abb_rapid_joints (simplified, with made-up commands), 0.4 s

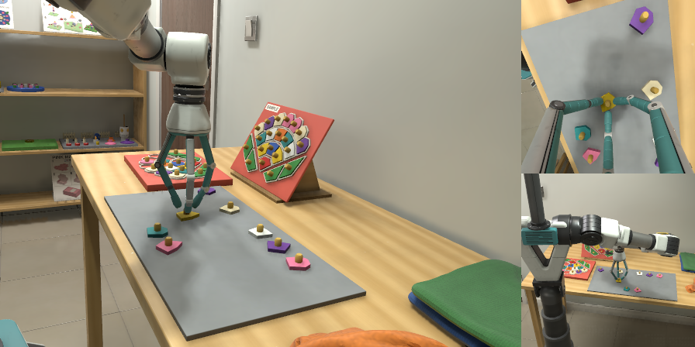R joints 26 72 -58 124 58 -76 107, 387 -359 816, 0 0 -100, 56 -83 0, 23, tips 0 -18 199, 15 9 199, -15 9 199. Torso joints 448. Base. Camera -68 -1098 1125, 63 73 -26, 76 -64 6
MoveAbsJ [26.1,72.0,-58.0,124.5,57.8,-75.7,107.4], v10, fine, tool0;
g_MoveTo 22.6;
Set_thumb [0.0,-17.9,199.1];
Set_index [15.3,8.8,199.4];
Set_middle [-15.0,9.0,199.3];
Set_torso [448.3];
Set_base [0.0,0.0,0.0];

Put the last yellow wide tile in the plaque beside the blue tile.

MoveAbsJ [25.4,71.5,-58.4,123.6,56.9,-74.9,107.3], v30, fine, tool0;
g_MoveTo 22.1;
Set_thumb [0.0,-16.9,199.1];
Set_index [14.3,8.3,199.4];
Set_middle [-14.1,8.5,199.3];
Set_base [0.1,0.0,0.0];
